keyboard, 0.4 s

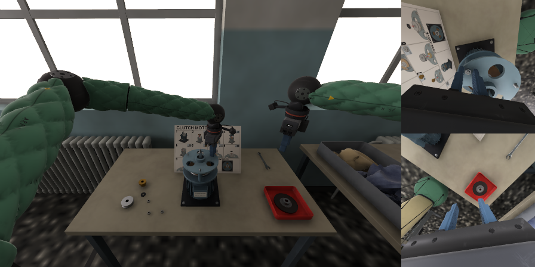R 325 336 479, 0 100 0, 64 0 77, 46. L 61 469 604, 0 100 0, -41 0 -91, 20. Base. Head 0 30. Camera 708, 0 51 86, 100 0 0

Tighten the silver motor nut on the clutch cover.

L> q10 x20
